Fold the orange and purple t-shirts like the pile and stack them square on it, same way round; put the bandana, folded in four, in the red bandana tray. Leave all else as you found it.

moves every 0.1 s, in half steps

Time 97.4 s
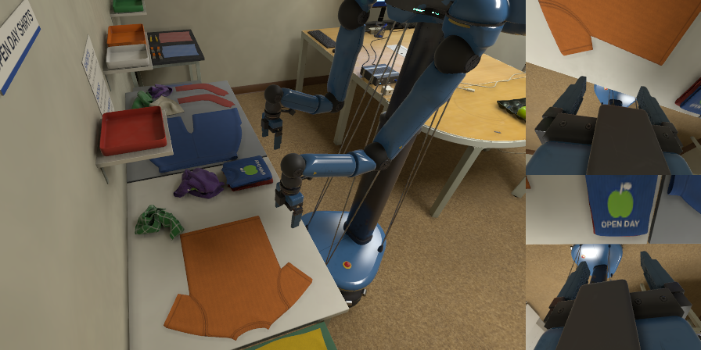C543 R514708527500600500452500588094e584673559 L526711424500600500452500588094e600664451

hold
B501501499
B505505498
B511511495
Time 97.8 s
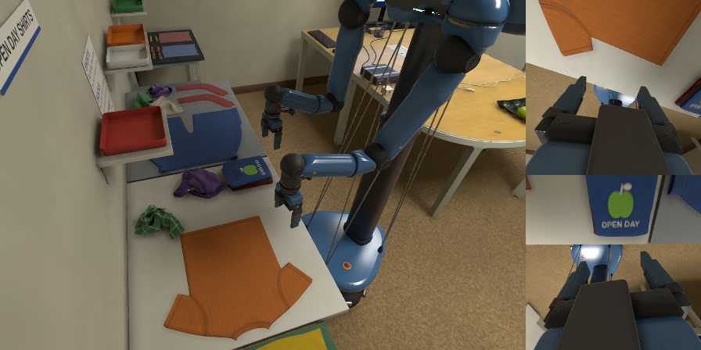C543 R514708527500600499453500588094e584673558 L525711424500600500452500588094e600664451

B516516493
B521521491
B525525489
B529528487
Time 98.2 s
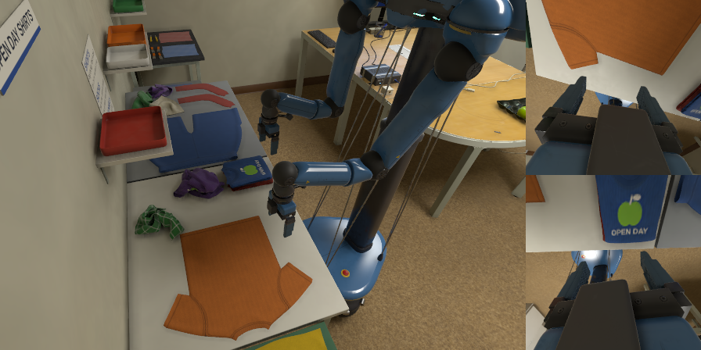C543 R510708516500600500455500590094e581673547 L518711413500600500455500589094e594664440

B532530486
B534533485
B535534484
B536535483
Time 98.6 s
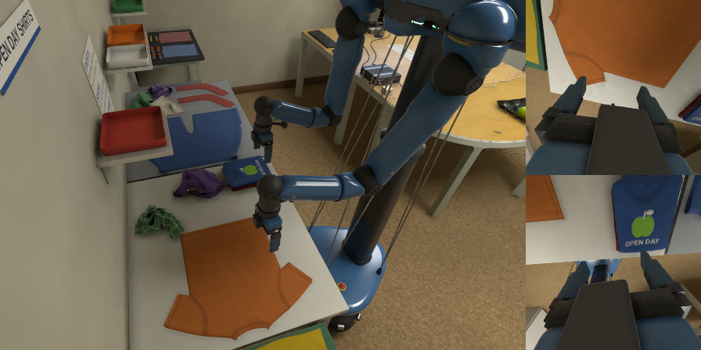C543 R503708502500600500460500592094e576673530 L506711399500600500459500591094e584664422

B536535484
B535534484
B533532485
L501498503 B531530486
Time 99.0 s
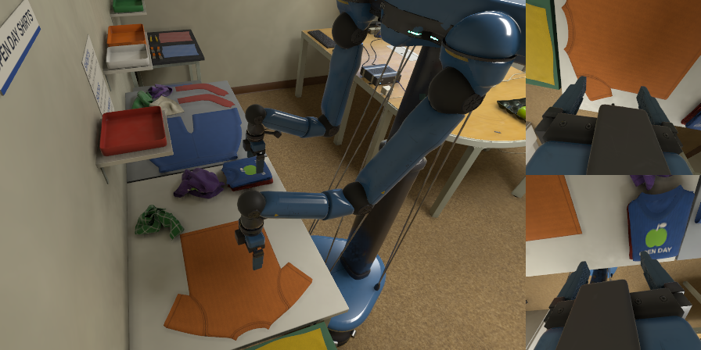C543 R496708487500600500464500593094e570673512 L494711384500600500464500593094e573664403

B528528487
B525524489
B520520491
B515515493
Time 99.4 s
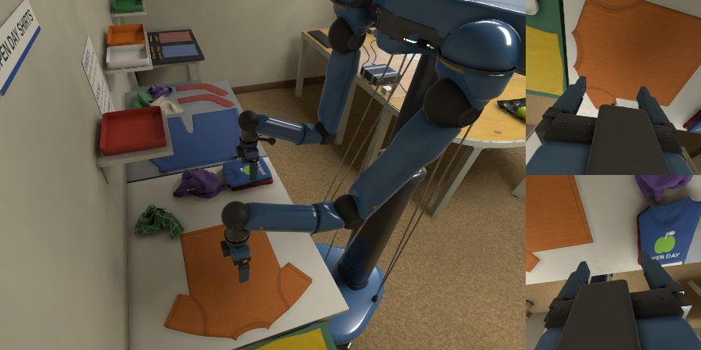C543 R491708478500600500467500594094e565673499 L485711375500600500467500594094e564664391

B510510495
B505505498
hold
hold
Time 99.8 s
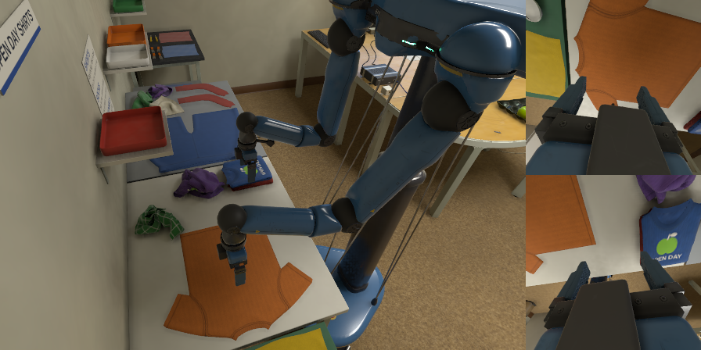C543 R490708476500600500468500595094e564673496 L484711373500600500467500594094e562664387

hold
hold
hold
R499500497500498500460 L501502498500502500460
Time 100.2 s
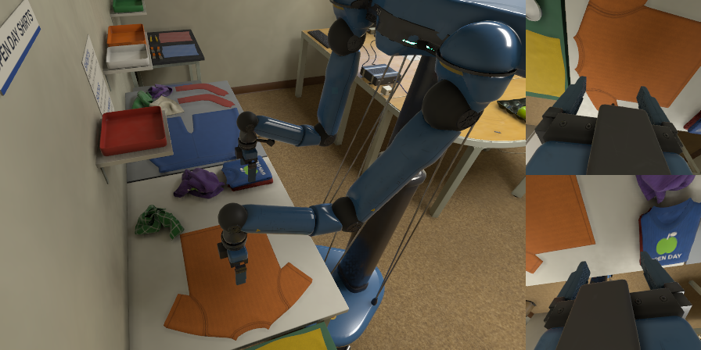C543 R490708477500600500468500595094e564673496 L484711373500600500467500595094e562664388

R500504496500492500460 L509502500500508500460
R504508493500484500460 L520504505500516500460
R505512487500476500500 L533508507500526500500
R506518481500468500460 L539514508500532500500
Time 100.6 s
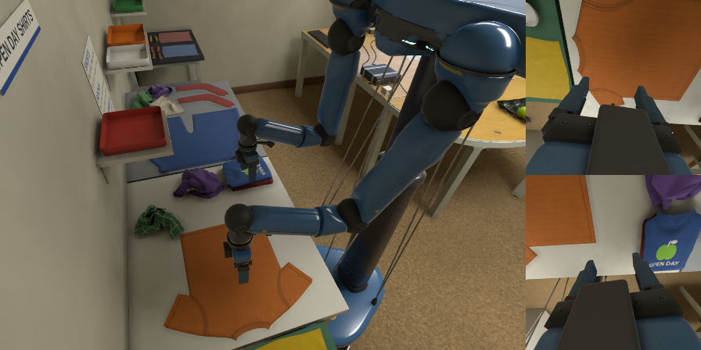C543 R490710474500600500454500589060e564673496 L489713374500600500482500598077e566666388

R506522481500466500473 L542518507500534500460
R505524480500466500500 L543520506500536500470
R505524480500466500500 L542522507500536500500
R505526482500466500500 L542524507500534500500
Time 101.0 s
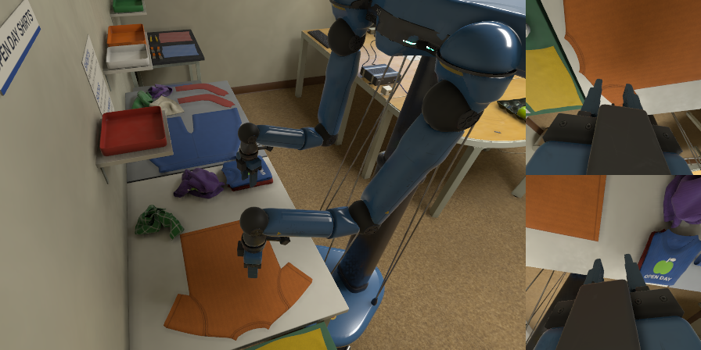C543 R491715470500600500433500574040e565673496 L498717376500600500509500600040e575669390

R505528482500466500500 L542524510500534500500
R505530482500466500500 L542526510500534500500
R505530482500466500500 L542528510501534498500
R504532484500466500500 L541530509501534498500
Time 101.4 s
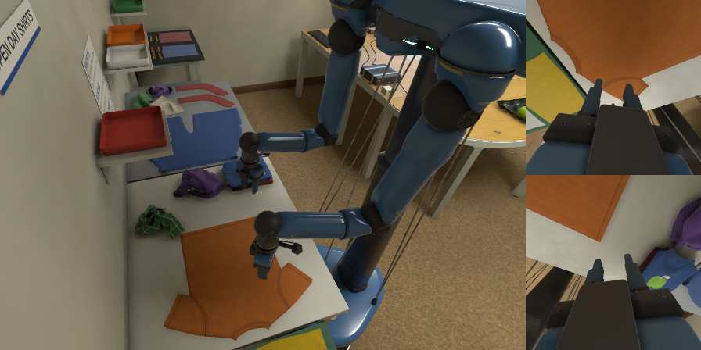C543 R492722466500600501416500554040e565673496 L508723378500600500534500594040e585672392

R504532484498466499500 L541532509500534500500
R504534484498466499500 L542532510500534500500
R503534483499468502500 L542532510500534500500
R503536483499468502500 L542534510500534500500
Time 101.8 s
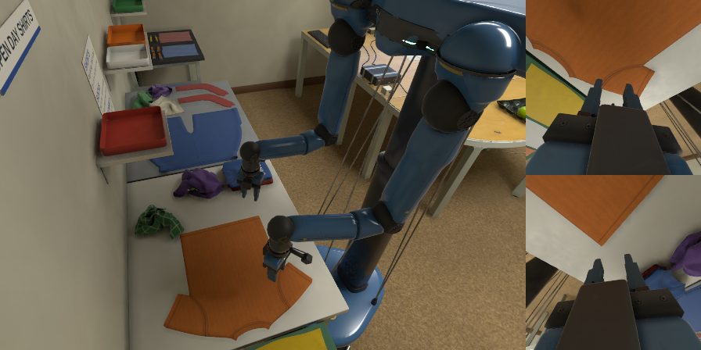C543 R493730462500600500405500531040e565673496 L517731380500600500558500582040e594673393

R504536484500466500500 L542534510500532500500
R504536484500466500500 L542536512500532500500
R504538484500468500500 L542536512500532500500
R503538486500470500500 L542538512500532500500
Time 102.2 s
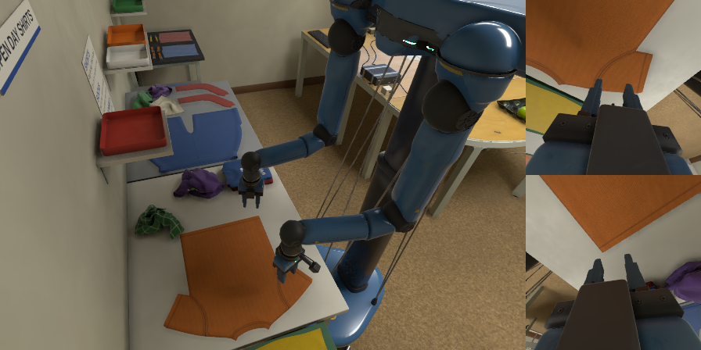C543 R494739459500600500400500506040e565673496 L526739382500600500576500565040e604673395

R503540486500468500500 L540540511500534500500
R503544486500466500500 L542542512500534500500
R503546486499466502500 L542546512500534500500
R502546488499468502500 L542548512500532500500
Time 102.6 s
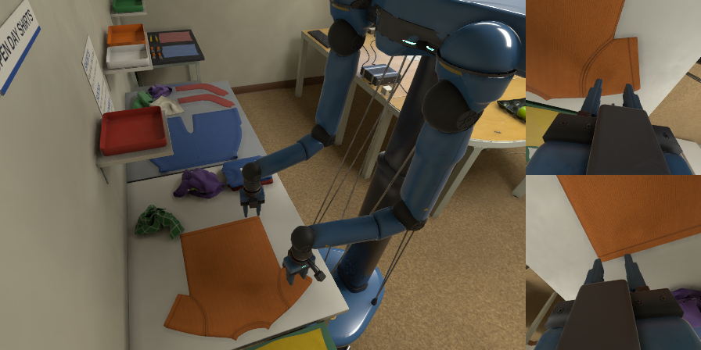C543 R495749456500600500402500480040e563673495 L535749385500600500590500543040e611673396

R503540490500474500500 L531540510500526500500
R501528494498480499500 L523530508500520500500
R500514496498488499500 L511514504
L504504500
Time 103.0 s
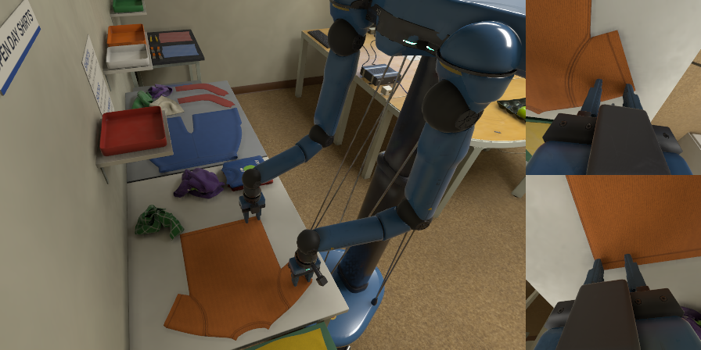C543 R495754454500600500405500468040e561673493 L539754386500600500595500532040e615672396

L500500500500500500500
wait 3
R502502501 L502502501
R503506502 L505506503
R507508504 L510510503
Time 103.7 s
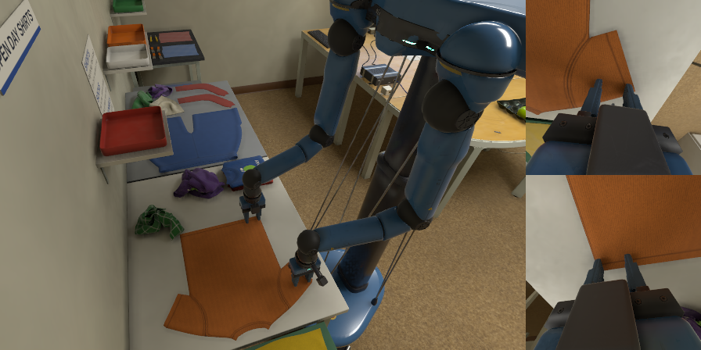C543 R495755454500600500405500468040e561673494 L540755386500600500595500532040e615672396

R507506504 L510510503
R505504503 L505510503
R502502501 L503508502
R500504500 L502506501
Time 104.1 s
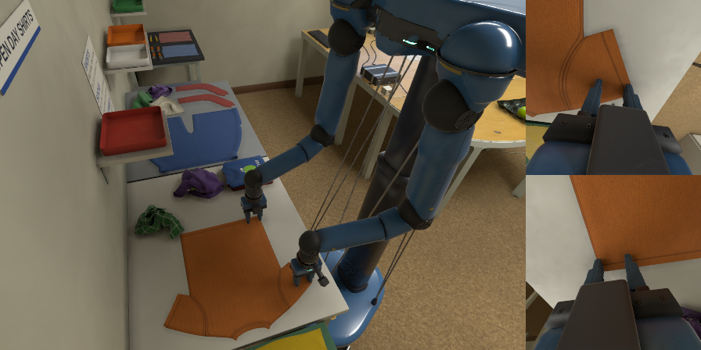C543 R496756455500600500405500468040e562673494 L541756387500600500595500532040e616672396

R498504499
hold
R500502500 L502504501
R500504500
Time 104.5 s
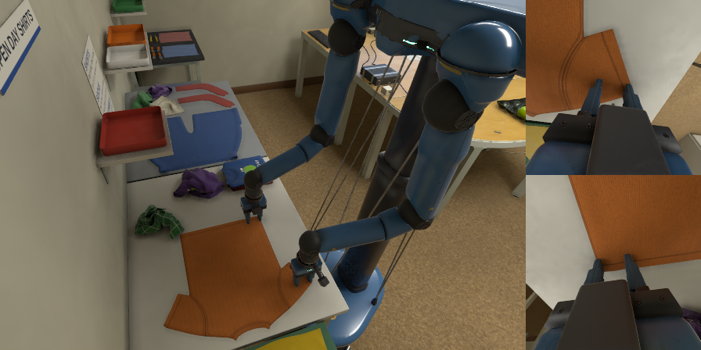C543 R496756455500600500405500468040e562673494 L541756387500600500595500532040e616672396

hold
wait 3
R500502500500500500490 L502504501500500500490
R500502500500500500490 L502504501500500500490
R500502500500500500490 L502504501500500500490
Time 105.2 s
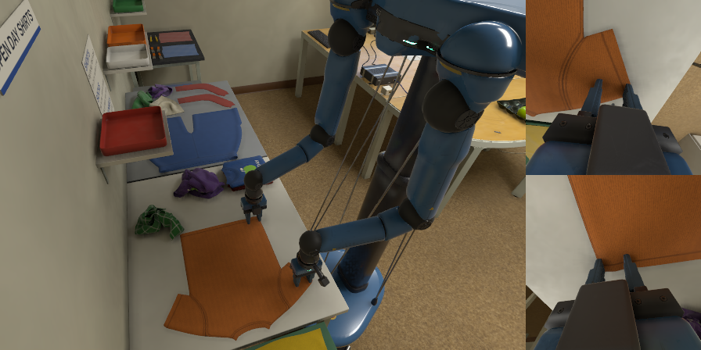C543 R496756455500600500405500468031e562673494 L541756387500600500595500532033e616672396

R500504500500500500490
R502504501501500498490 L500504500500500500490
R502504501501500498490 L500504500501500498490
R502504501500500500490 L500504500501500498490
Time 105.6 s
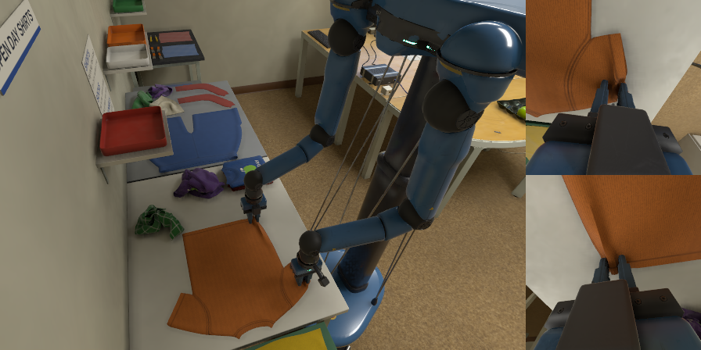C543 R496756455500600500405500468019e562673494 L541756387500600500595500532021e616672396

R502504501500500500490 L500504500500500500490
R502506501501500498491 L502504501500500500490
R502506501501500498494 L502504501500500500490
R502504501501500498495 L501504498500500500492
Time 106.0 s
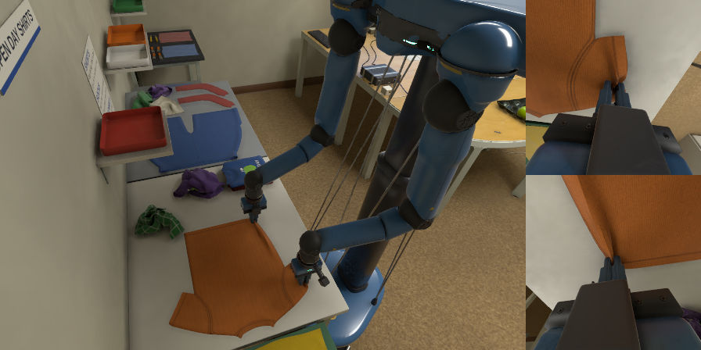C543 R496756455500600500405500468004e562673494 L541756387500600500595500532007e616672397

L501504498500500500494
R500506500 L500504500
hold
hold
R502504501
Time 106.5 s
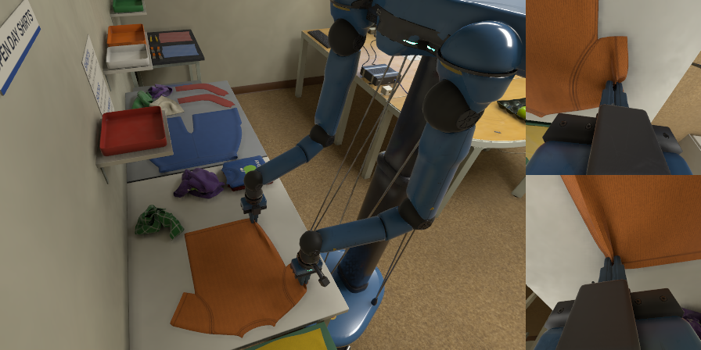C543 R496756455500600500405500468004e561673494 L541756387500600500595500532005e616672397

L500504500501500498490
hold
hold
R500506500
L500502500
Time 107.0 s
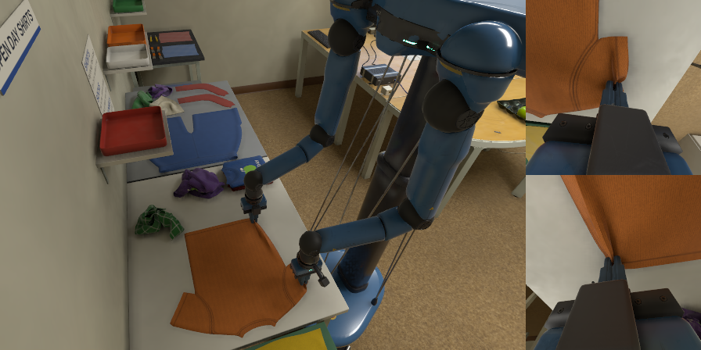C543 R496756455500600500405500468004e561673494 L541756387500600500595500532004e616672397

hold
R500504500 L500504500
hold
hold
R500506500
hold
hold
hold
hold
hold
R500504500
hold
R500506500
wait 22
L500506500
L500504500
hold
hold
hold
hold
R510500503 L510500503500502500500
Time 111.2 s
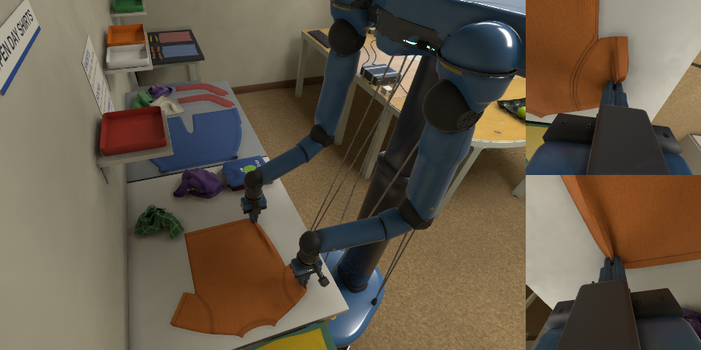C543 R496757455500600501405500468004e561673494 L541756387500600500595500532004e616672397

R521494507498500499500 L521494507
R536492513 L537492512
R550492517 L550492517498500499500
R560496520 L560496520
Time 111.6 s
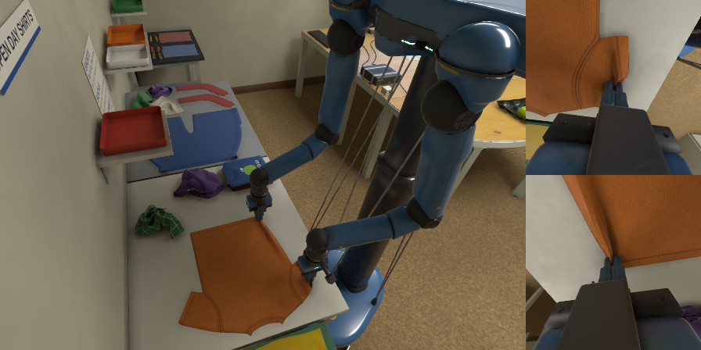C543 R503755457500600500405500468004e568673498 L548755389500600500595500531004e624670397

R562498521 L562498521
R552498518 L550498517
R534498512 L534498512
R515498506 L513492505
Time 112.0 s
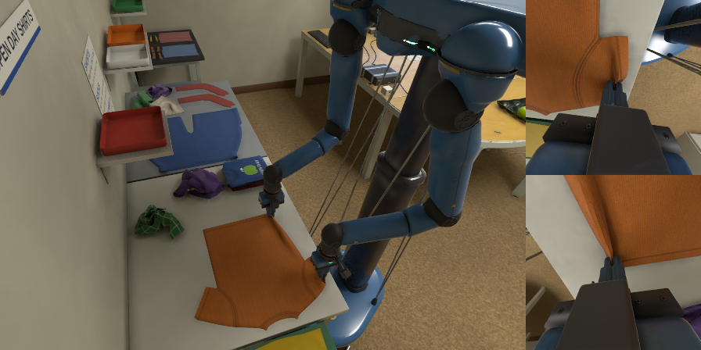C543 R515755461500600500405500468004e577672504 L560754393500600499595500531004e634667396

R500496500 L492482498
R490492497501500498500 L475470491501500498500
R484488496 L466460488502500497500
R482486495500500496500 L459454486502500497500
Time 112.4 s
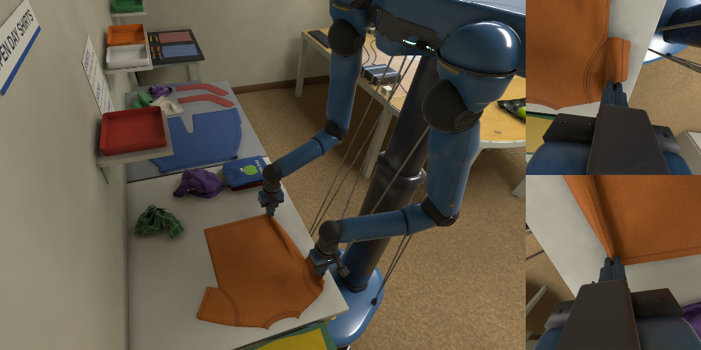C543 R513753461501600500405501468004e577672504 L555748391501600500595499531004e631668397

R482486495500500496500 L457456487500500496500
R483488493502500497500 L458462485500500496500
R483488493503500495500 L459468486503500495500
R481488494504500493500 L459470486503500495500
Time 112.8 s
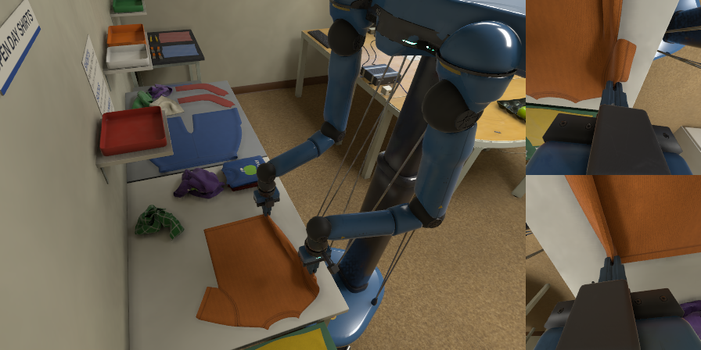C543 R509750459504600501405504468004e572673501 L546740388505600502595495532004e622671397

R481488494502500492500 L458470485502500492500
R481488494502500492500 L458472485502500492500
R482488495503500490500 L456476484503500490500
R482490495503500490500 L456480484503500490500
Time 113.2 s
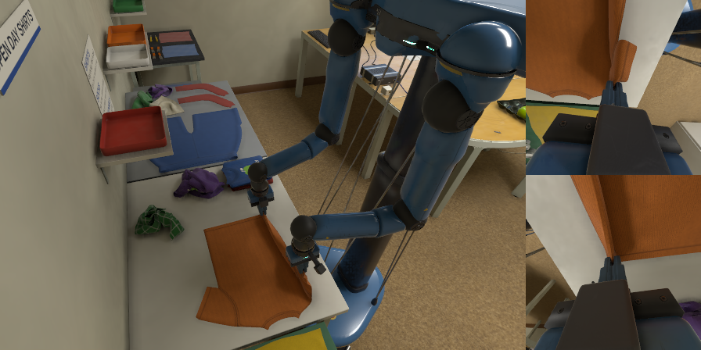C543 R505747458511599503406511468004e566673496 L537734385511599504594489531004e609673396

R485492494503500490500 L455484486503500490500
R489496496503500490500 L458492485503500490500
R490498497505500491500 L458500485503500490500
R492500498505500491500 L459510486503500490500
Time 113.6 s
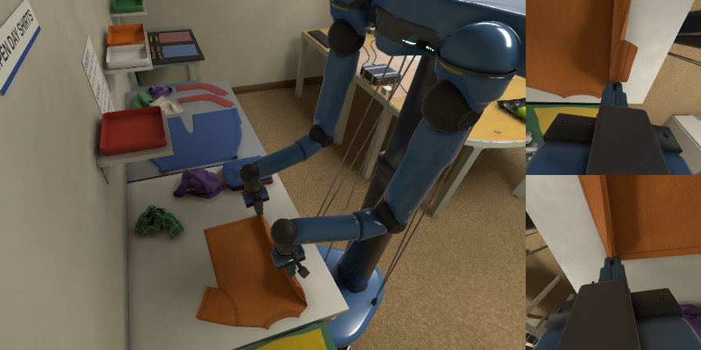C543 R502746457518598506407519469004e560673493 L527732382518598506593481531004e595673393

R492504498503500490500 L458518485503500490500
R494508499503500490500 L458526485503500490500
R495508497503500490500 L459530486503500490500
R497508498503500490500 L461532487502500492500
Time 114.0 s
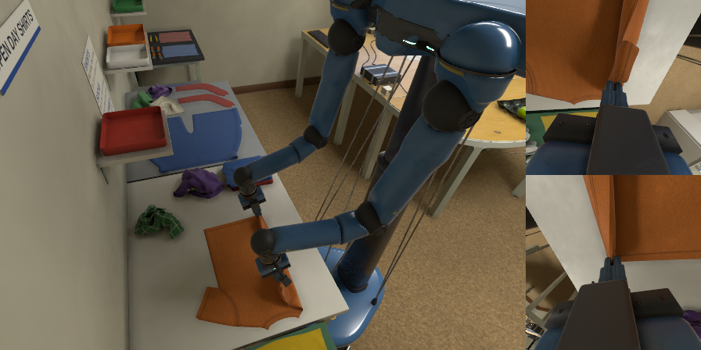C543 R501748456525596508409526469004e554672490 L518737379526596508591473530004e580671390

R498508499503500490500 L465534489502500492500
R500512500503500490500 L469536490502500492500
R500514500502500492500 L473536491502500492500
R502516501501500494500 L475540491503500495500
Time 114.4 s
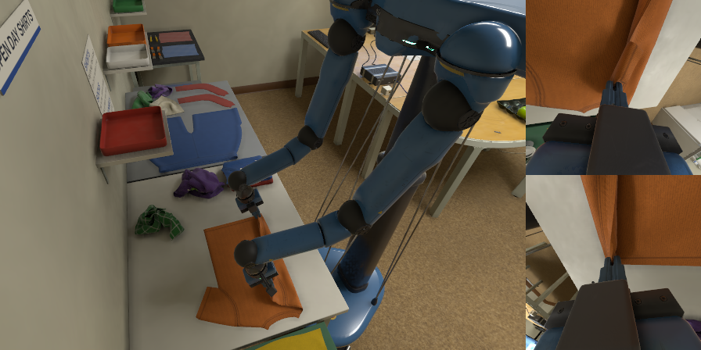C543 R501751456532594510411534470004e549671487 L511745377532594510589466530004e566666387

R503516502503500495500 L477542492503500495500
R503514502503500495500 L484536496
R503512499 L490526497499500497500
L497514498
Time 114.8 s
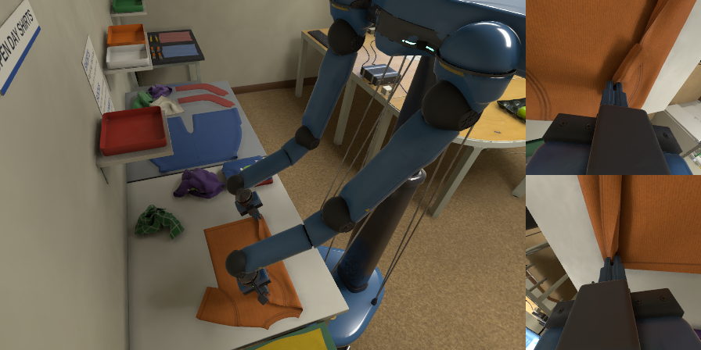C543 R501754456535593512412537470004e546670485 L507753375535593511588463530004e554659384

R502502501 L500502500
hold
hold
hold
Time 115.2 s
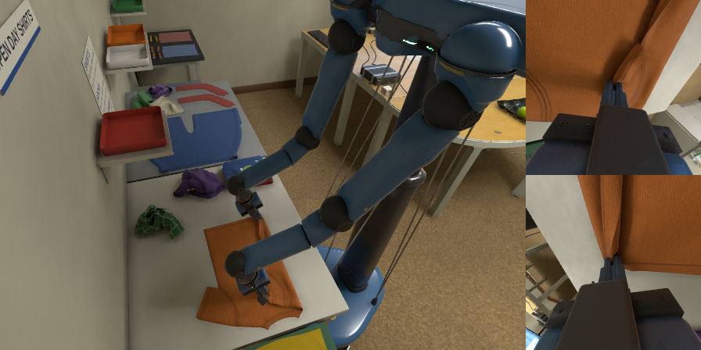C543 R501754457535593511412537470004e546670486 L507754375535593511588463530004e554659384

hold
R498496499500500500526 L498498499501500503526
R498494499499500502500 L498496499500500504500
R496496500498500508500 L497496498499500506500
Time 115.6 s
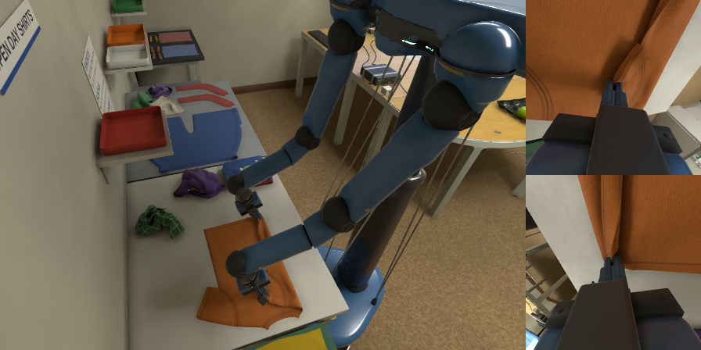C543 R501753456534593511411536470004e546670486 L506753375533594511589465530004e555660384

R494498499499500511500 L495496497499500511500
R493498496496500511500 L492498498498500512500
R493498496496500511500 L492500498498500512500
R492500498495500513500 L490500497495500513500
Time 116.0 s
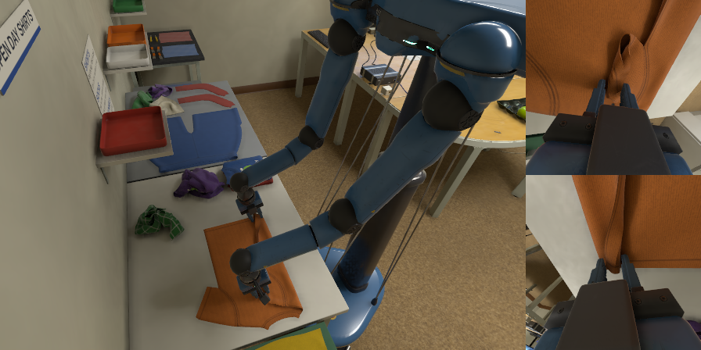C543 R499753456525596508409527469030e550671488 L505753375525596509592474530030e561663385

R490500497495500513500 L493500496495500513500
R494500499496500511500 L494500499496500511500
R494500499497500510500 L496500500495500509500
R498500499499500506500 L497498498497500505500
